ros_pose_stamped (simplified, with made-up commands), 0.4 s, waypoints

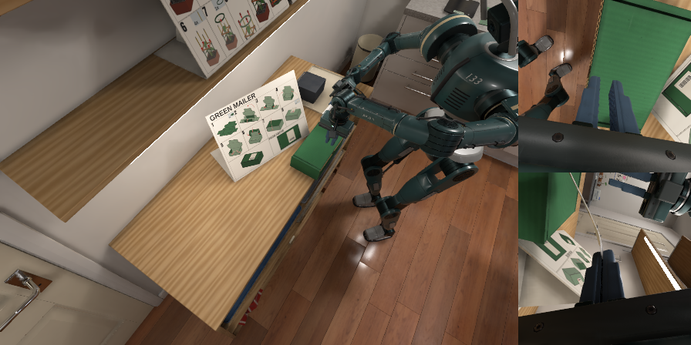R 467 -143 1002, 67 75 0, -36 32 88, 0. L 526 54 1001, 0 -1 -100, 75 -66 0, 12. Base. Camera 875 707 1863, -6 -53 -85, -99 11 0
right_pose: {position: {x: 0.4674, y: -0.1430, z: 1.0015}, orientation: {x: 0.080, y: 0.701, z: 0.578, w: 0.409}}
right_gripper: {position: 0.0000}
left_pose: {position: {x: 0.5259, y: 0.0539, z: 1.0015}, orientation: {x: 0.911, y: 0.412, z: -0.003, w: 0.004}}
left_gripper: {position: 0.0124}
base: {forward: 0.0000, left: 0.0000, turn_left: 0.000}

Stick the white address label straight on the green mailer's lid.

right_pose: {position: {x: 0.5292, y: -0.0472, z: 0.9875}, orientation: {x: 0.079, y: 0.703, z: 0.578, w: 0.407}}
right_gripper: {position: 0.0003}
left_pose: {position: {x: 0.5261, y: 0.0539, z: 1.0013}, orientation: {x: 0.911, y: 0.412, z: -0.004, w: 0.004}}
base: {forward: 0.0001, left: 0.0003, turn_left: 0.000}
